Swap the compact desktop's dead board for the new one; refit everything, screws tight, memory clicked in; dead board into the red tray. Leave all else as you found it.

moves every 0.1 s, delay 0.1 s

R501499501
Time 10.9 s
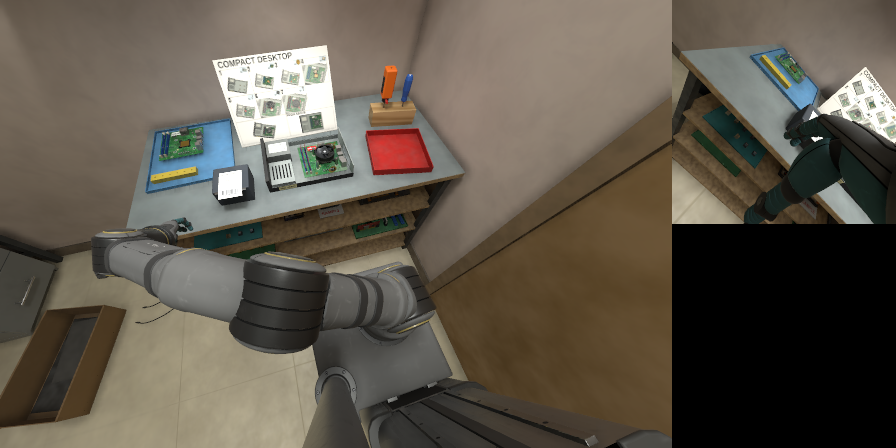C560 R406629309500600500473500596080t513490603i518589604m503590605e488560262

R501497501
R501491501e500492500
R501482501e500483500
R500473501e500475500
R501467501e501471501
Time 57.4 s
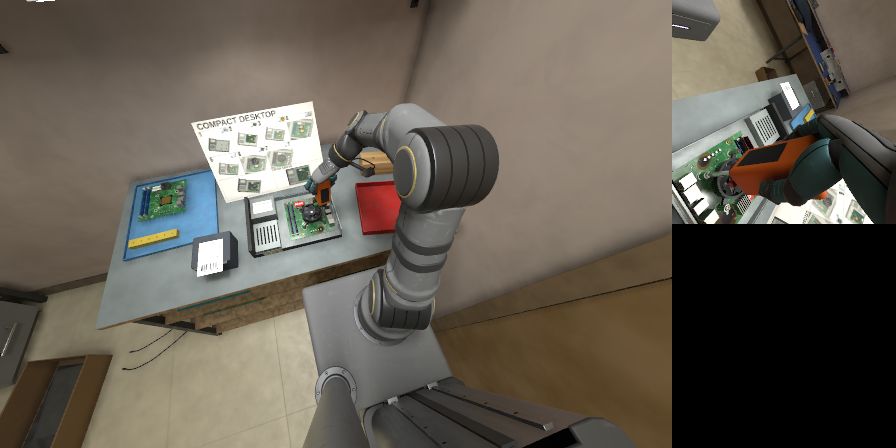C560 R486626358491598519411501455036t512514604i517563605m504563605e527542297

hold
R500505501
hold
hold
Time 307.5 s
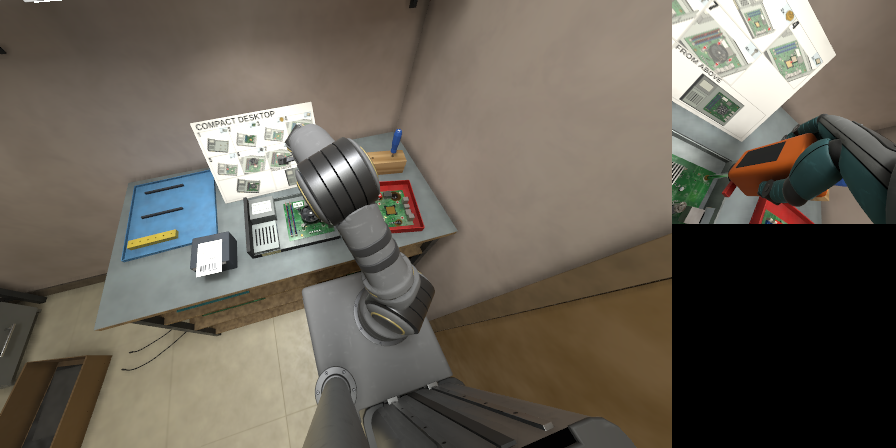C560 R482635388518598498504501600036t513513604i518562605m503562605e498550299

hold
hold
R501506501
hold
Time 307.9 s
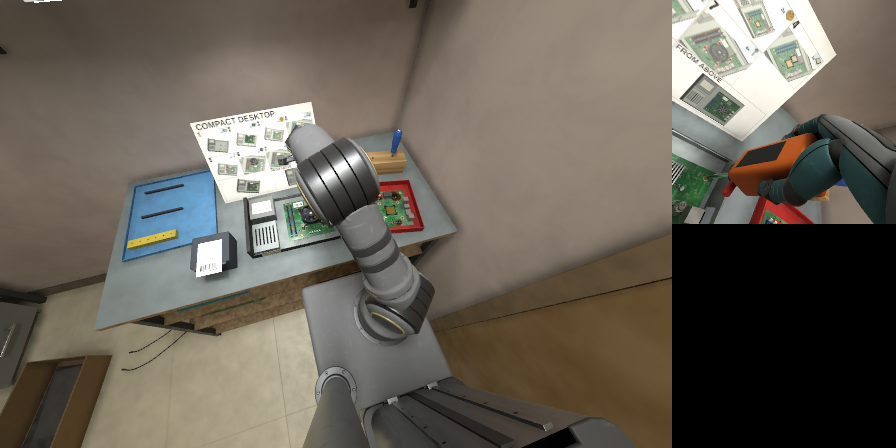C560 R482635388519598498504501600036t513513604i518562605m503562605e498550299

hold
R500505500
hold
hold
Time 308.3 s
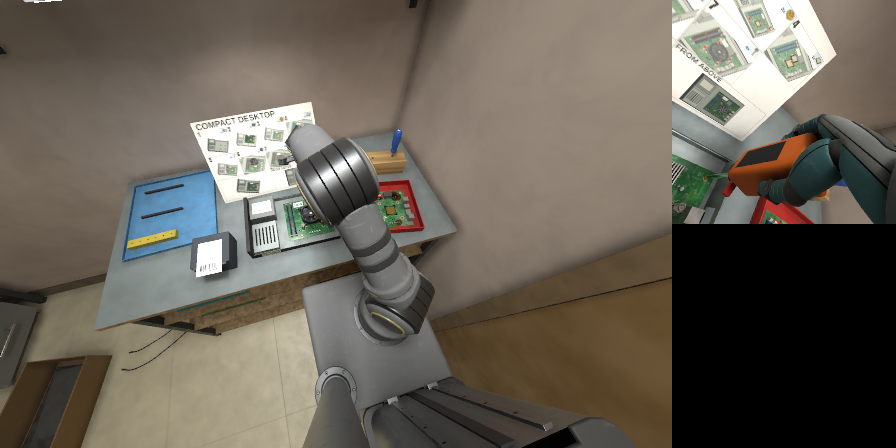C560 R482635388518598498504501600036t513513604i518562605m503562605e498550299

hold
R501505501
hold
R501505500
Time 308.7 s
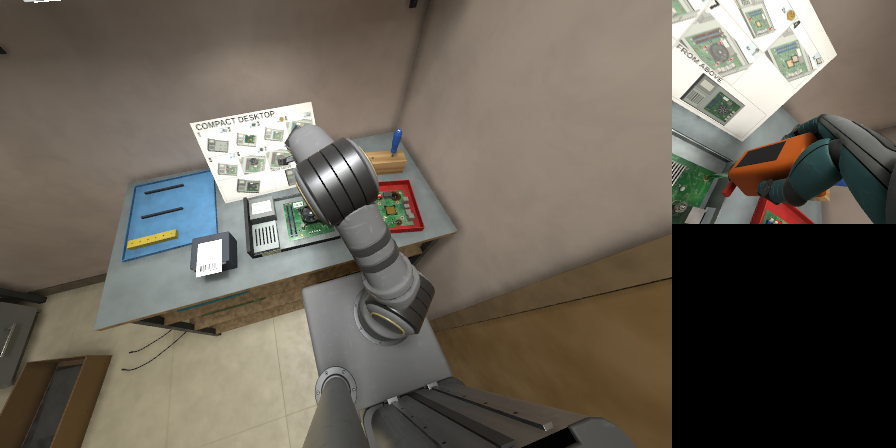C560 R482635388519598498504501600036t513513604i518562605m503562605e498550299

R501506500
hold
hold
R501505501
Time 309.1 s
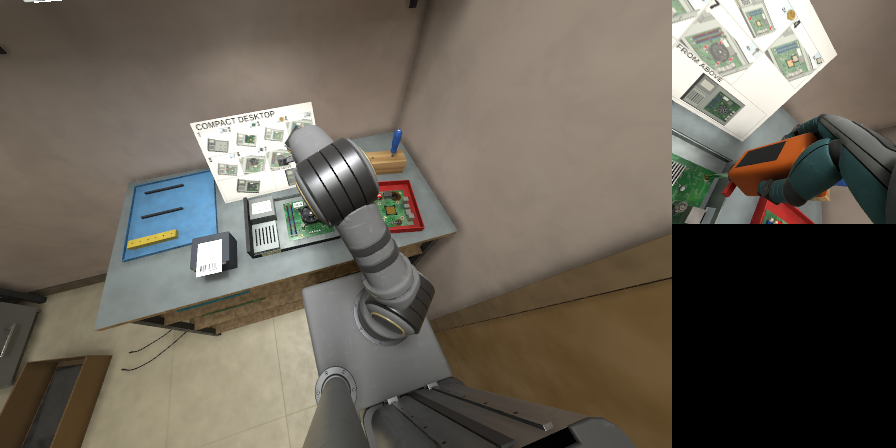C560 R482636388519598498504501600036t513513604i518562605m503562605e498550299

hold
Rt505528493
hold
R501505500
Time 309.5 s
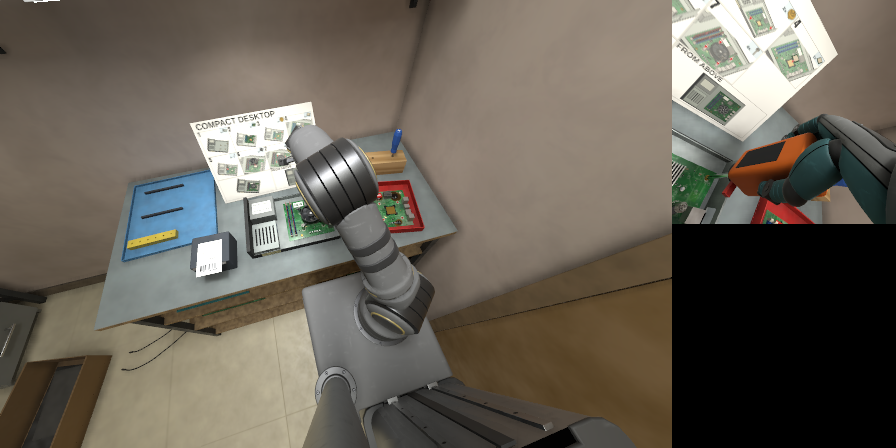C560 R482636388519598498504501600036t513513604i518562605m503563605e498551299

hold
hold
R501506500
hold
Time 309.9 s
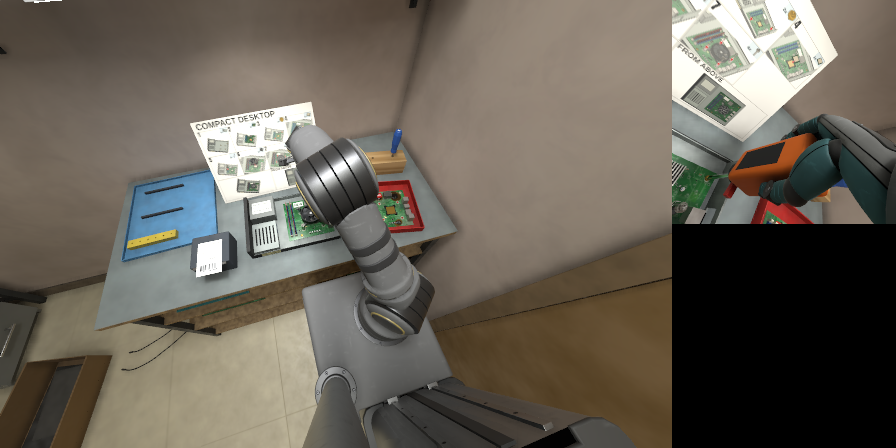C560 R482636388518598498504501600036t511513604i519561605m503563605e498551299

Rt510528492i498484495
Rt512528492m500489497
Rt515528492m500488497
hold
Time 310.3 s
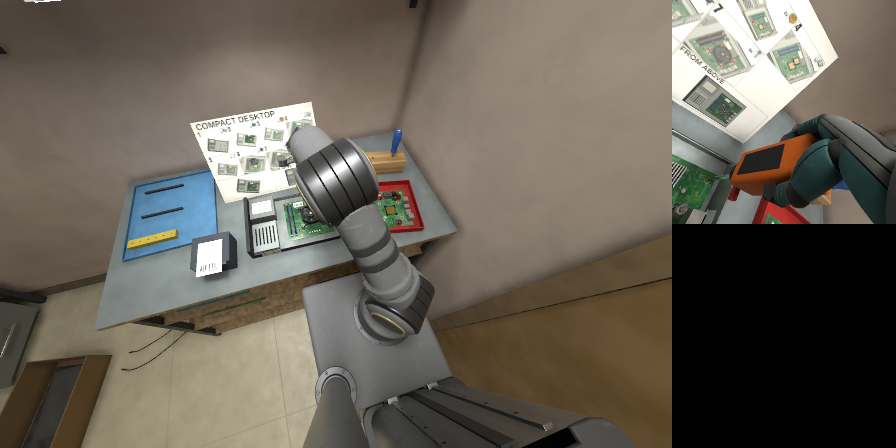C560 R482636388518598500502500600036t507514604i519561605m504565605e498550299

hold
R502499500t517528492m499487497
R502493500498500500500
R502491500499494500500
R501491500499488500500t517529492i497483496
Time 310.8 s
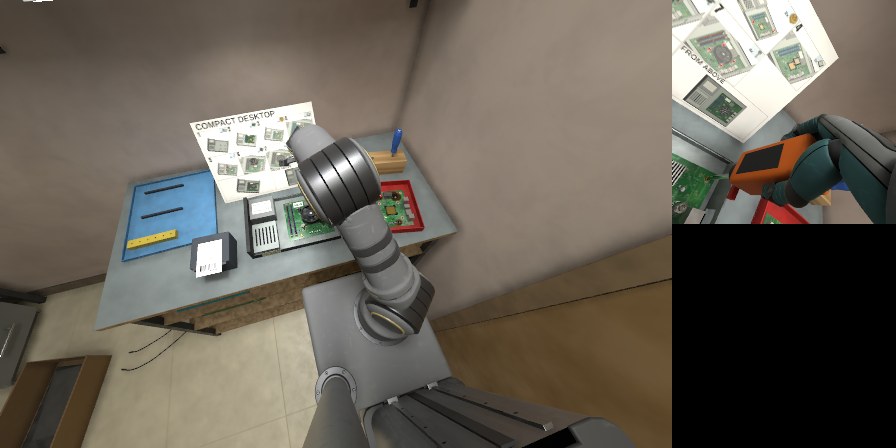C560 R482636388518598499501501600037t509514604i519561605m505565605e499550298

R501491499499484500500
R500491499500484500500
R500491499500486501500
R500490500500489501500t511528491m499489497
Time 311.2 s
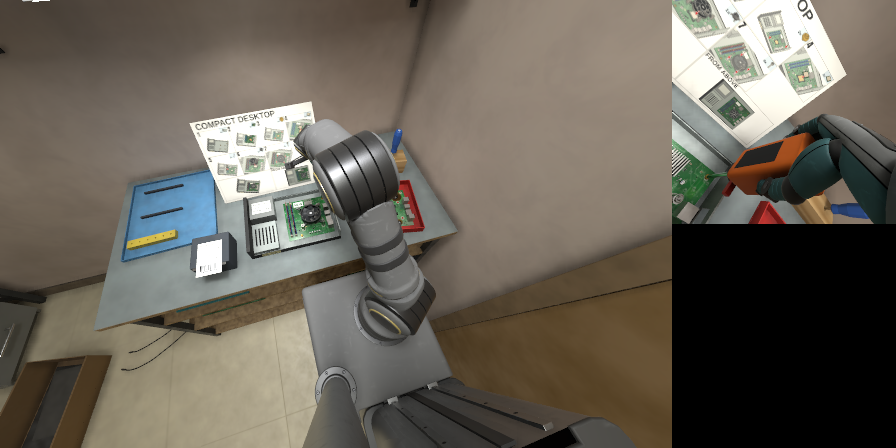C560 R482635388519598502482502598036t516514605i517562605m504563605e504548298

R500491500500493501500
Rt507528492m500491497
hold
Rt504528492
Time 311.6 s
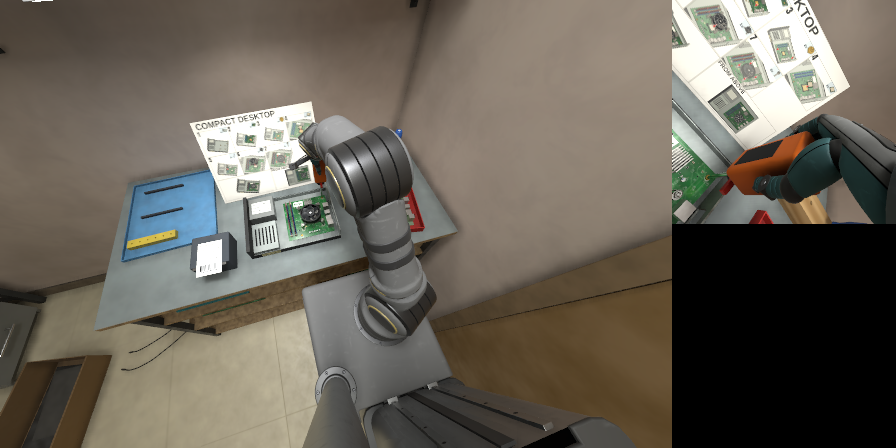C560 R482634388518598503473502596036t519514605i517562605m503562605e507546298

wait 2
R501497500500500500500
R501498500500498500500t503528492i500481495
R501497499500493500500
R500495499500487500500
R500493499500483500500t501527492
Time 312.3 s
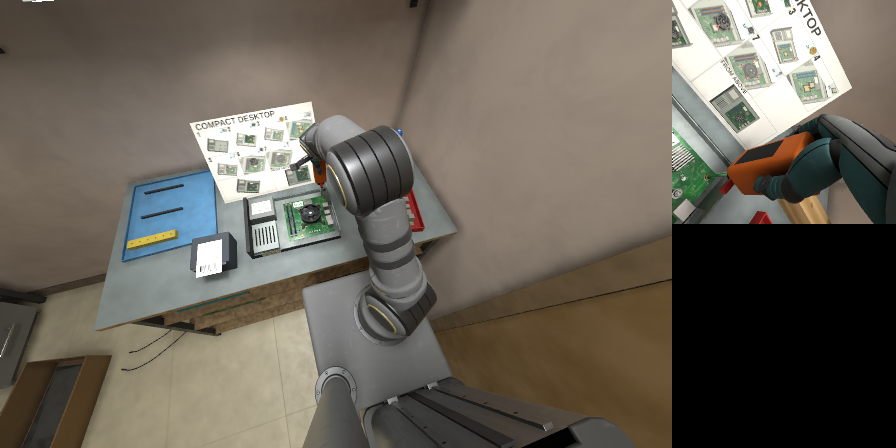C560 R482634388518598503469502595036t519514605i517563606m503562605e508546299

R500493498500482500500
R500497499500484500500t497527493
R500496499500487501500t496527493
R500497500500491501500
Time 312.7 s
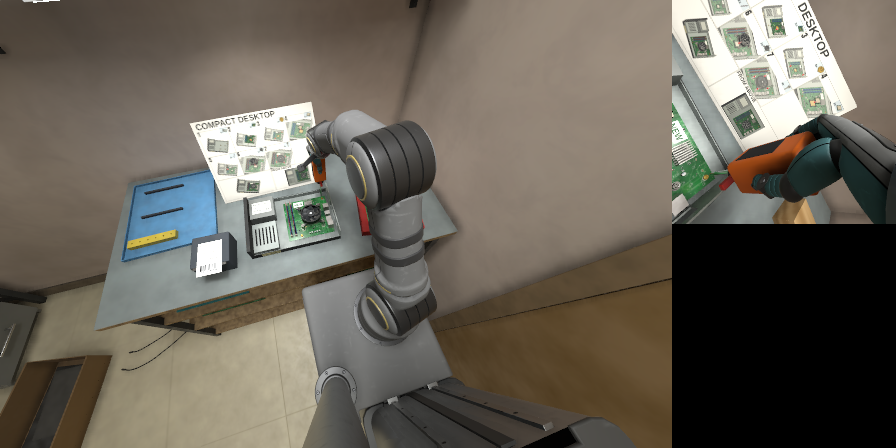C560 R482633388517598507452502587035t521514605i516563606m503561605e514545301

Rt496527493
R501499500
Rt496527492
hold
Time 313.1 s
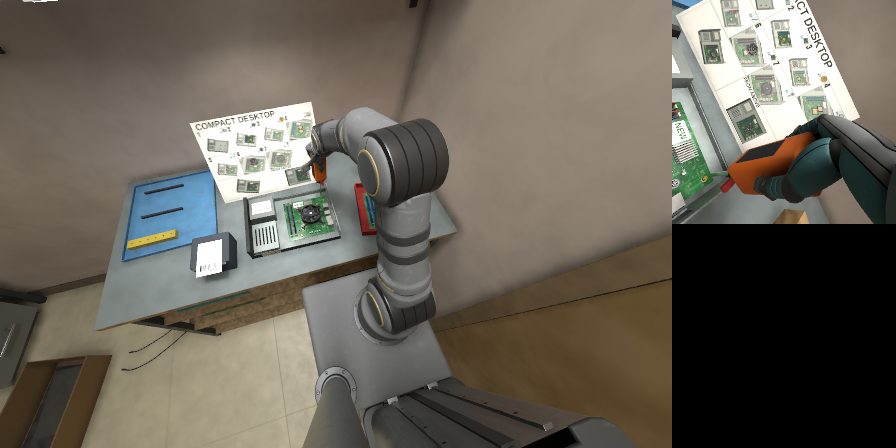C560 R482632388516598509445502583035t518514605i516563606m503562605e517545301

hold
R500489500t498525493i501482495m501492498
R499479499500501500500t499524494i501483496
R496470496500504500500
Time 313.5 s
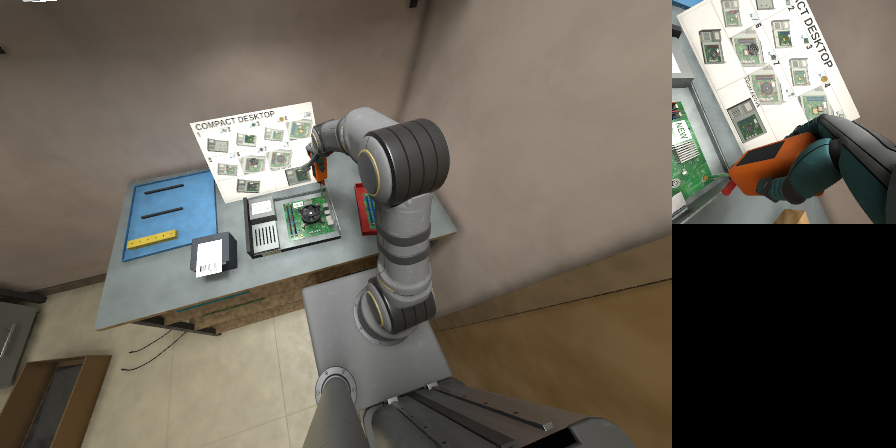C560 R482632388516598508445502583036t515514605i517563606m503563605e517545301

R491468492500509500500t500522495i499485496
R485477487500514500500m500492498
R480487483500519500500
R477495480500521500500t500522495i500486497
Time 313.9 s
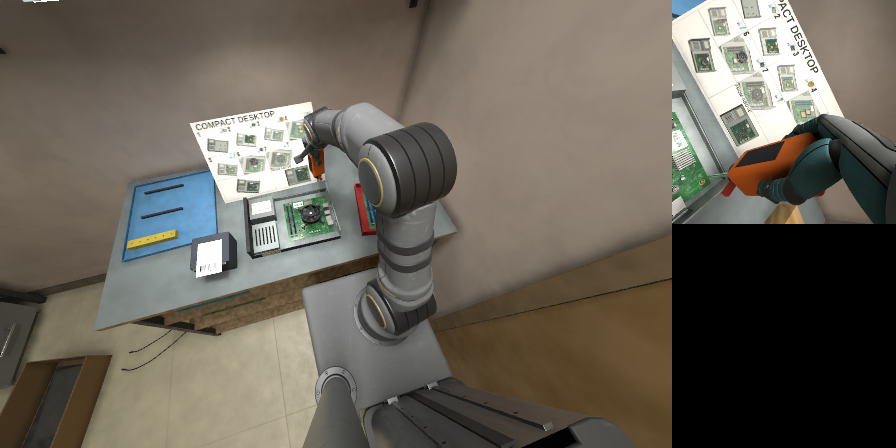C560 R479623385516598507452502588036t514513605i518562605m503563605e517543296

R476497479500523500500
R476498479500523500500
R475498479500523500500
R475499479500523500500
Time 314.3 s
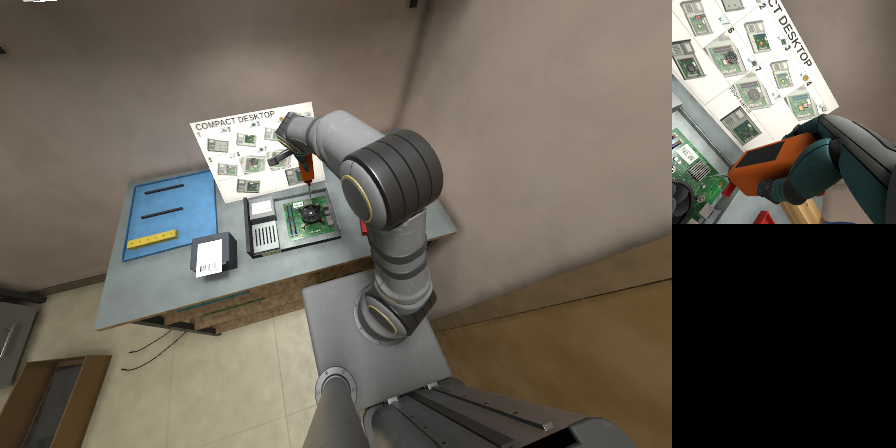C560 R471621378518598502475502597036t513513605i518562606m503563606e512543292

R477499480500523501500
R482502484500518500500
R488505490500512500500
R494505495500506500500t501521495
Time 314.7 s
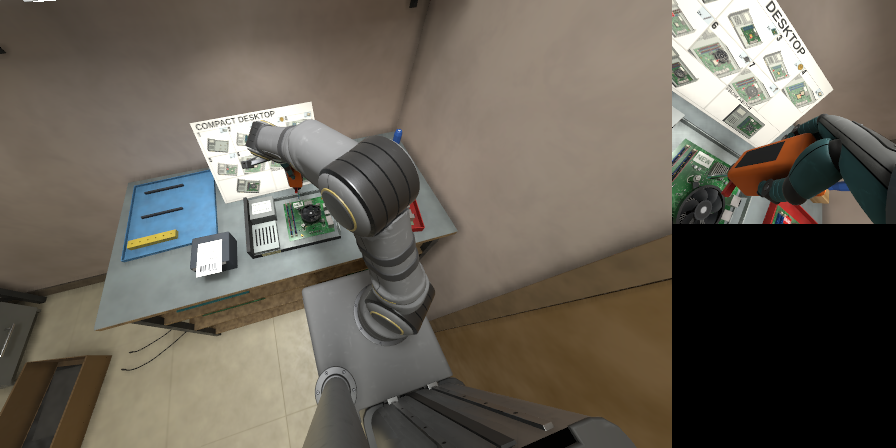C560 R464622371517598498500502600036t513513605i518562606m503563606e506544291

hold
hold
hold
R502501502
R503503504
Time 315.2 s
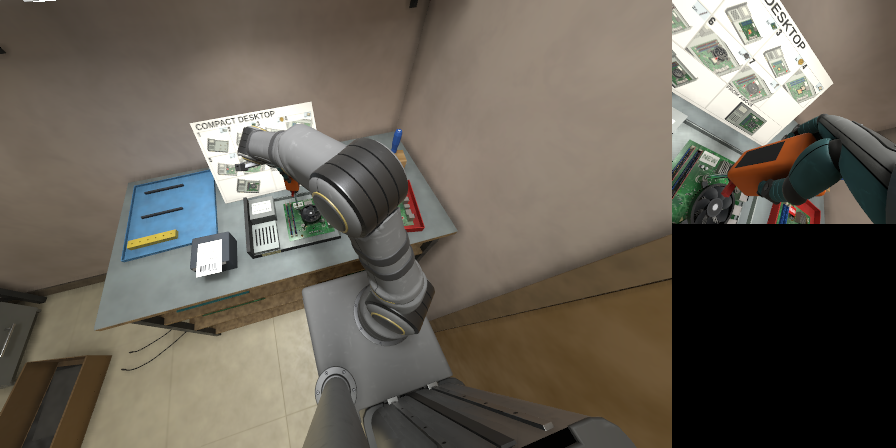C560 R462623370517598497506502600036t513513605i518562606m503563606e504545292

R503504504
R502504503
R502503501
R501503500
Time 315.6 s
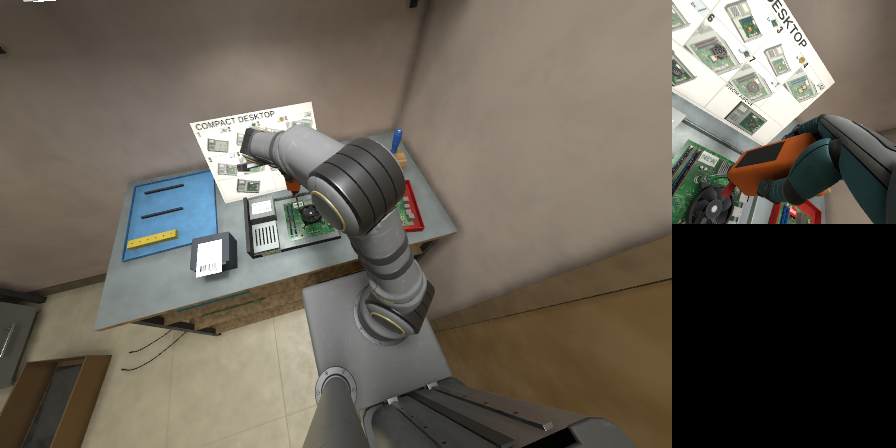C560 R462625371517598497506502600037t513513605i518562606m503563606e504546292

R501503500t502521496
R501503500
hold
R501501500
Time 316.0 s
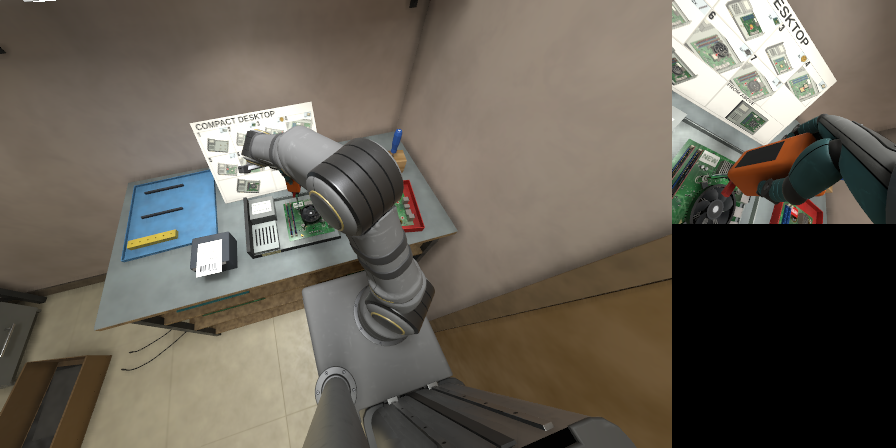C560 R462626371517598497506502600037t514513605i518562606m503563606e503546293

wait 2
R501502501t502526493i499483495m501491497
R501503501t503528492i499482495
R501504501
hold
R500505500
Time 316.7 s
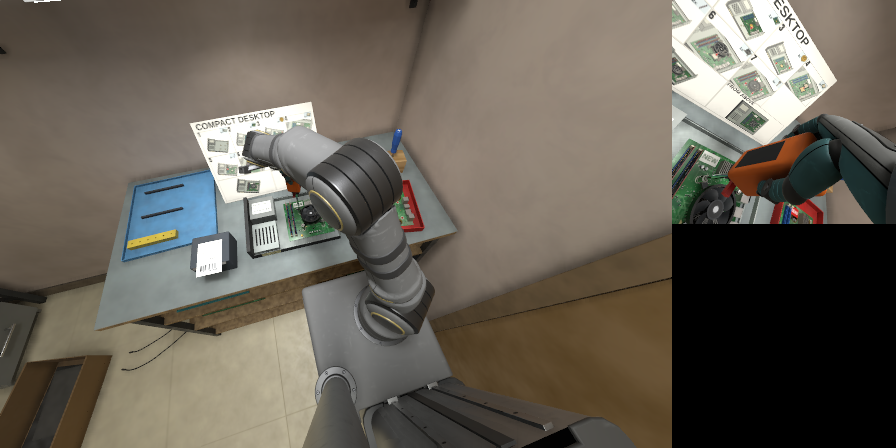C560 R462626371517599497506502600036t514513605i518562605m504562605e503546293

hold
hold
R501505501
hold
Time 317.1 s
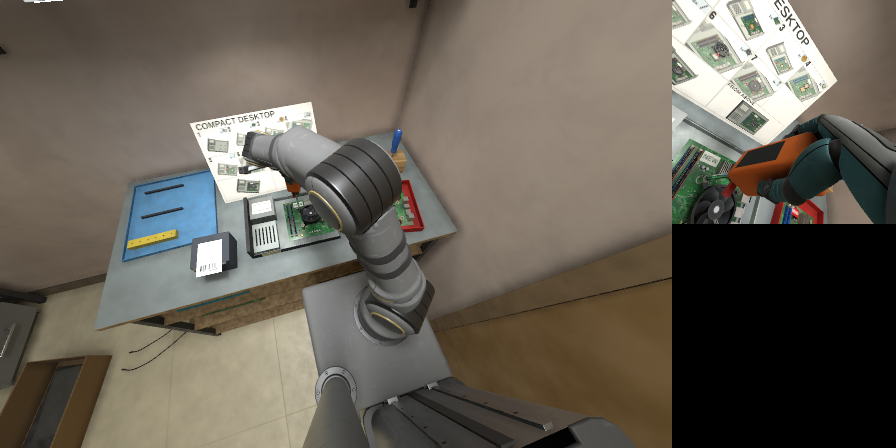C560 R462627371517599497506502600036t514513604i518562605m504562605e503546293

hold
hold
R501505500
hold
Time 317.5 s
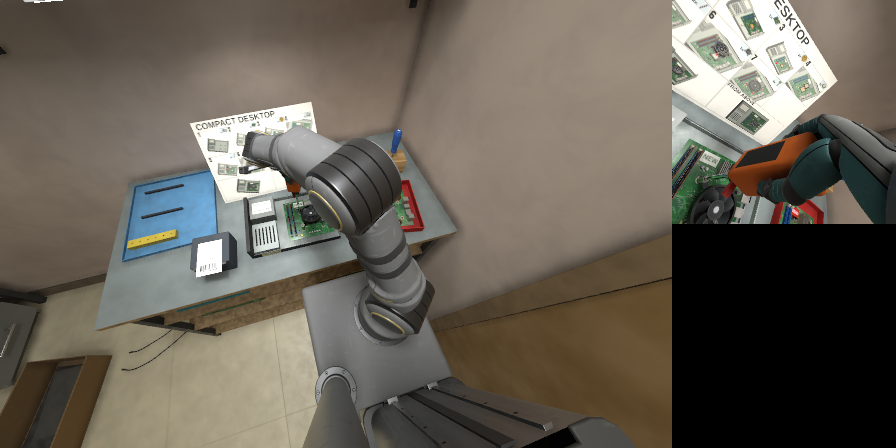C560 R462627371517599497506502600036t514513604i518562605m504562605e503546293

hold
hold
R500505501
hold
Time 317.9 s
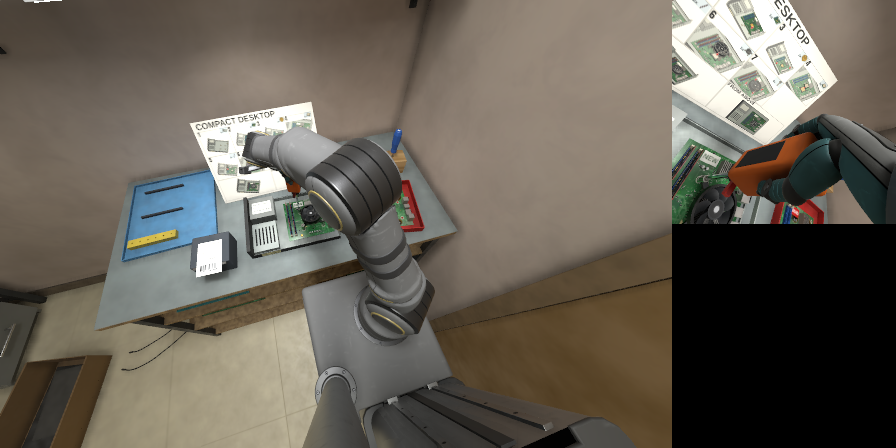C560 R462627371517599497506502600036t514513604i518562605m504562605e503546293

hold
R501505500
hold
hold
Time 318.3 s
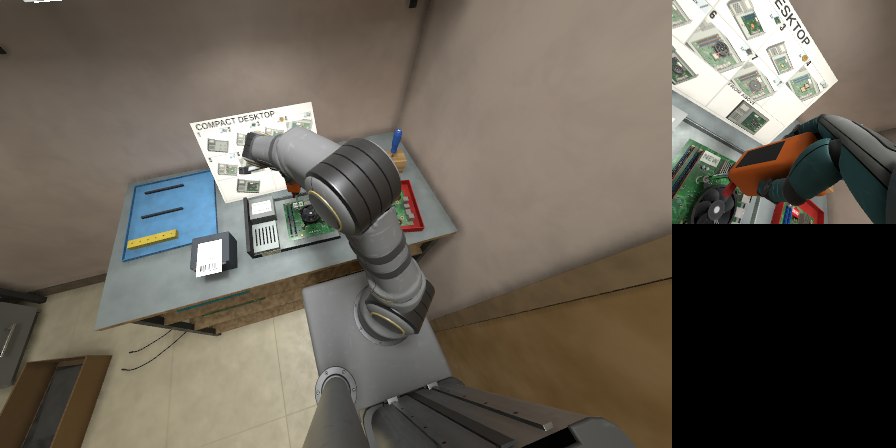C560 R462627371517599497506502600036t514513604i518562605m504562605e503546293

R501505501
hold
R501505501
hold
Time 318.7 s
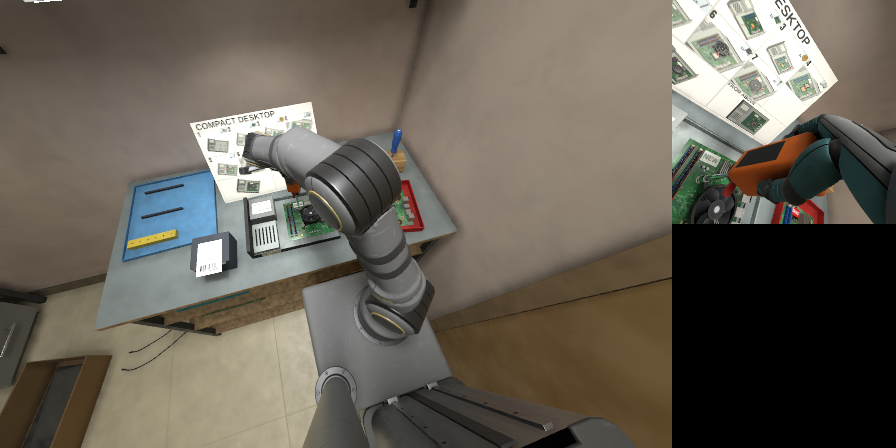C560 R462627371517599497506502600036t514513604i518562605m504562605e503546293

R501506501
hold
hold
hold
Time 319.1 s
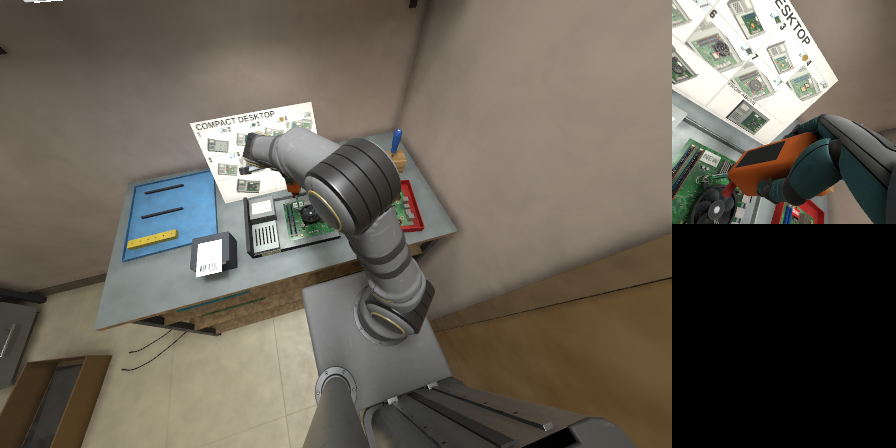C560 R462627371517599497506502600036t514513604i518562605m504562605e502546293

hold
hold
R501504500t506528492
R501505500
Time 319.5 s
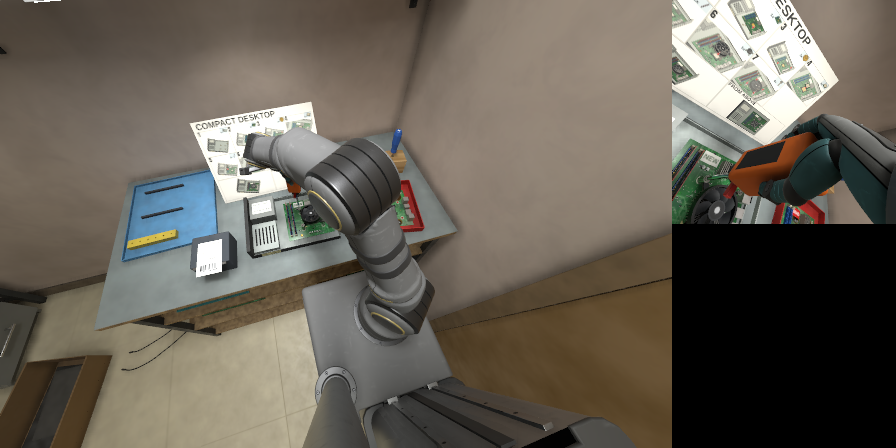C560 R462628371517599497505502600036t512514604i518562605m504563605e502546293

hold
hold
Rt510528492m499489497
R502505501
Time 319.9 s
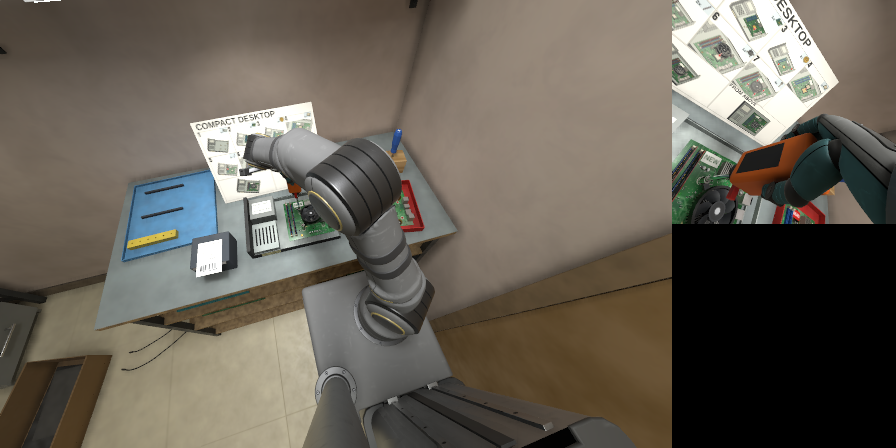C560 R462628371517599498504501600036t508514604i519561605m505565605e503546293

Rt515528492m498487497
hold
Rt518528492
hold
Rt519529491
R502504500
R502499500
R502494500498500500500
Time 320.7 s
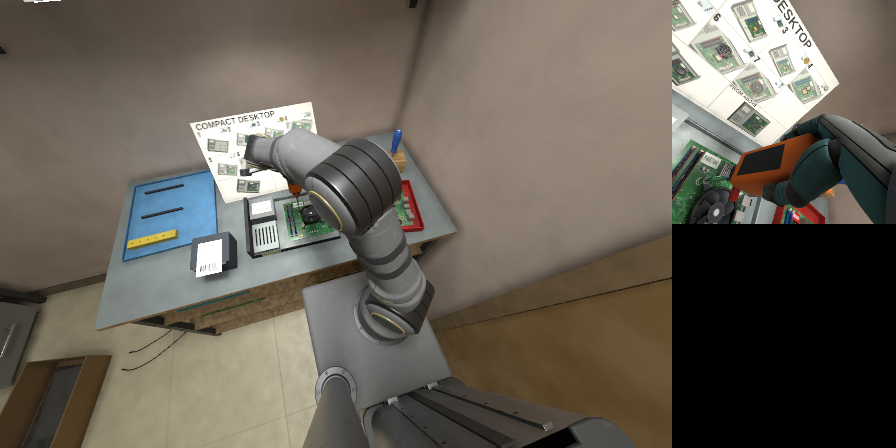C560 R462628371517599499503501600036t507514604i519561605m504565605e503546293

R501492500499494500500
R501491500499487500500
R500491500499483500500
R499491500499482500500
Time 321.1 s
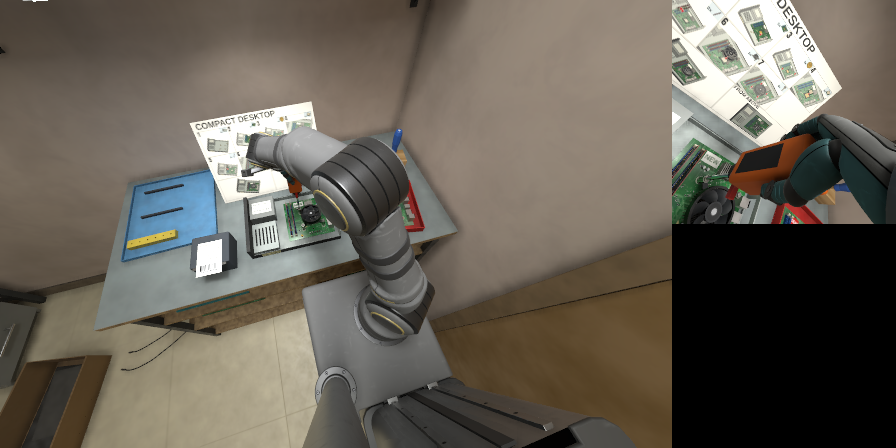C560 R463627371517598499495502600037t511514604i519561605m504565605e505545292

R499490500500484501500t513529491i497482495m499489497
R499489500500488501500t500528492i498483495m500490497
R500489500500493501500
hold
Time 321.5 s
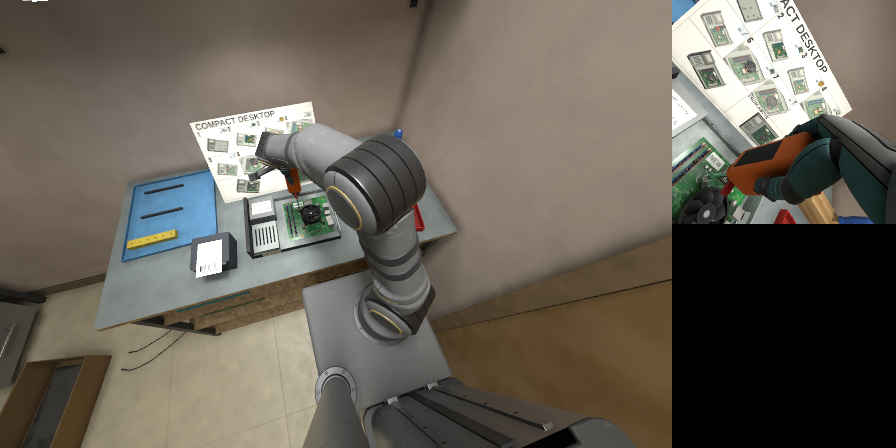C560 R462626371517599502475503597036t517513605i518562605m503562605e509543291

hold
hold
hold
hold
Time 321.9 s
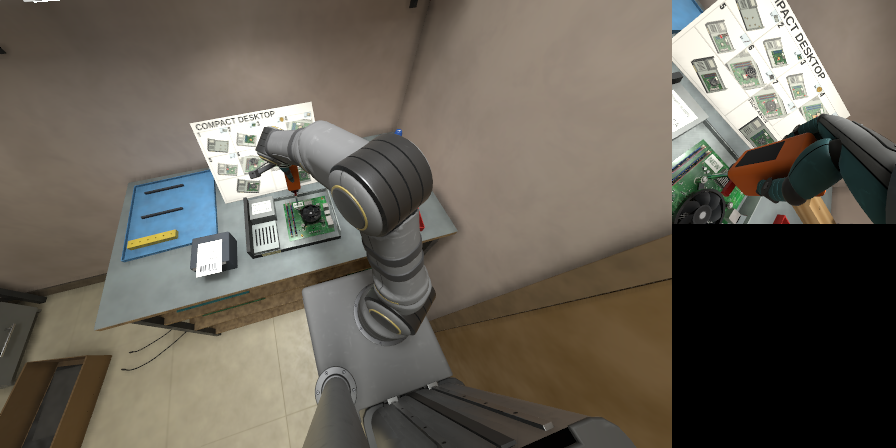C560 R462624371517599502472502596036t515513604i518562605m503562605e510543291

Rt502528492
R501500500
R501500499
R501500499
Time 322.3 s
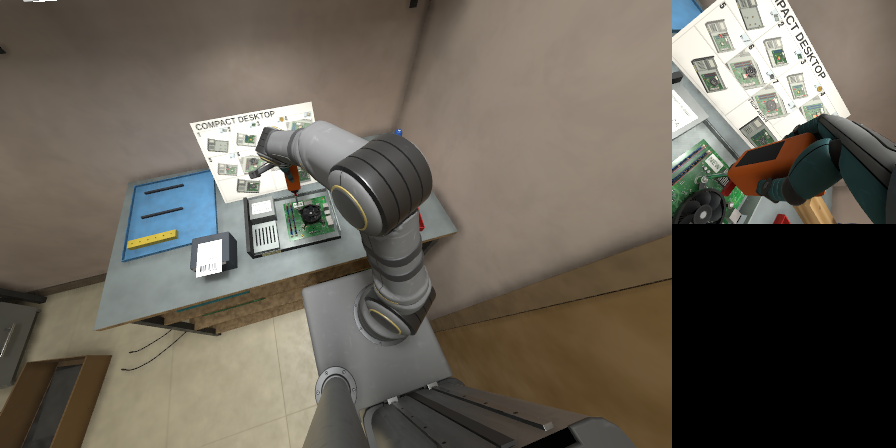C560 R462624371517599502473502596036t515514605i518562605m503562605e509543291

hold
hold
hold
R506493497500502500500t502526493i500483495
R513488493500505500500t502525494i500484496m501492498
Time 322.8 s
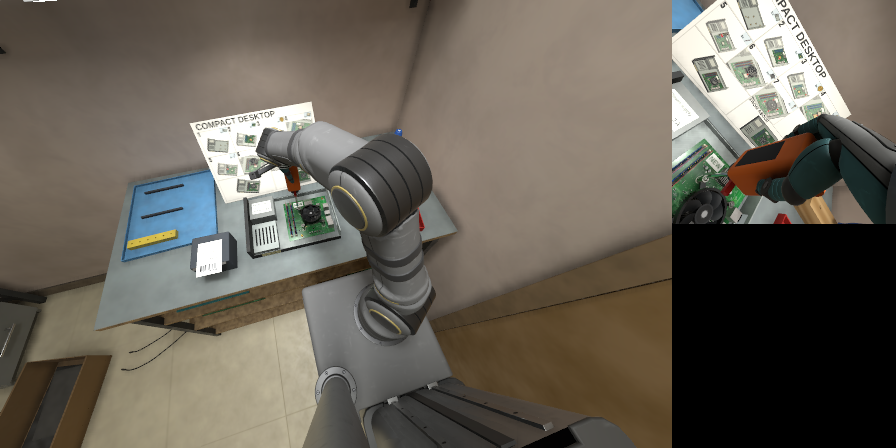C560 R462625371517599502473502596036t515514605i518562605m503562605e509543291

R528488484501511499500t502524494i499485496
R541493475502516499500t501523495
R550497470502520498500i499486497m500493498
R551499469502521498500t501522495
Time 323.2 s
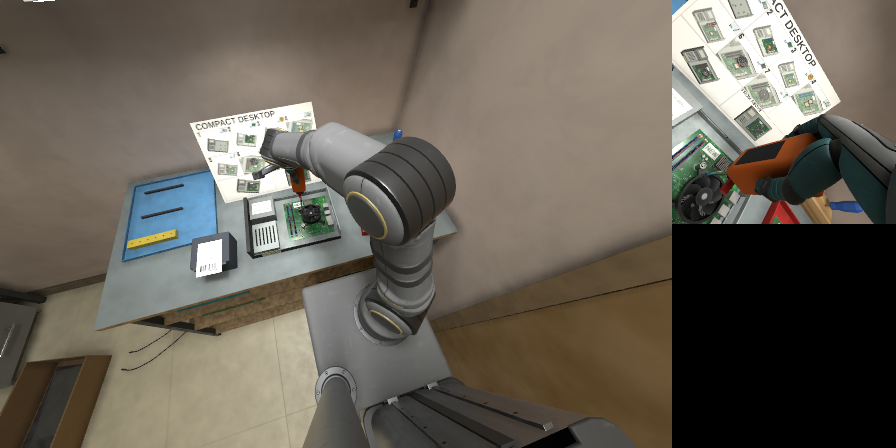C560 R469622366517598502482502598036t517513605i517562605m503562605e515541286

R541502476501517498500
R528505484500512499500
R514505492
R506503497
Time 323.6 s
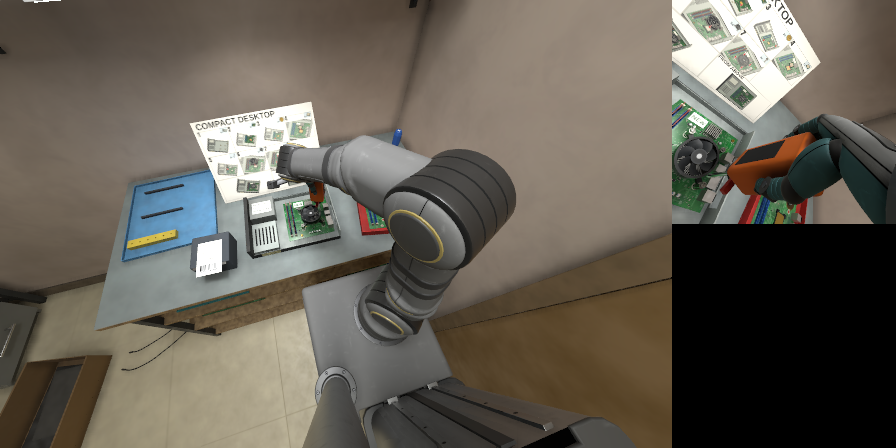C560 R483622358519598500502500600036t517513605i517562605m503562605e523539281

R502501499500501499500
hold
hold
Rt499521495
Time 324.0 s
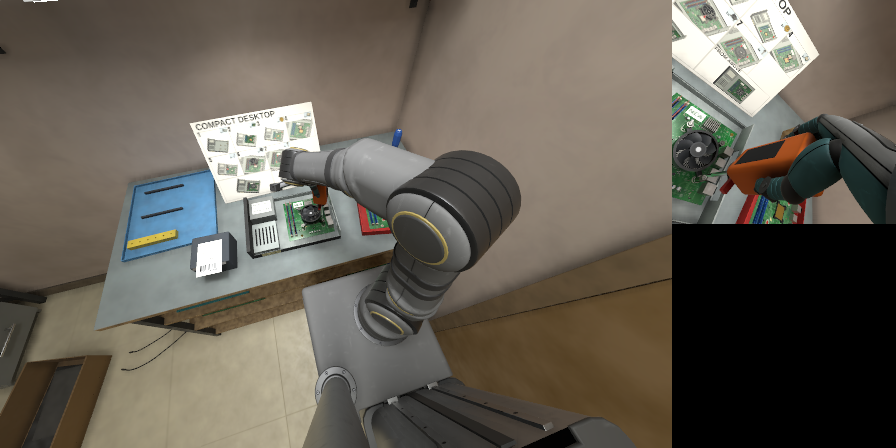C560 R485624357519598499505500600036t517513605i517562605m503562605e524539280

R501499500
R502501499
R502502498
R501503498
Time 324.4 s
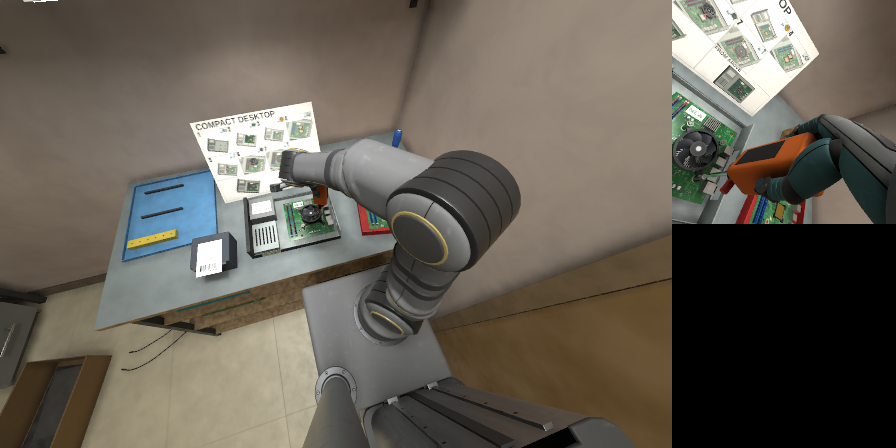C560 R485624356520598499505500600036t517513605i517562605m503562605e524539280

R501503499
R501504500
R501504501
R501504501
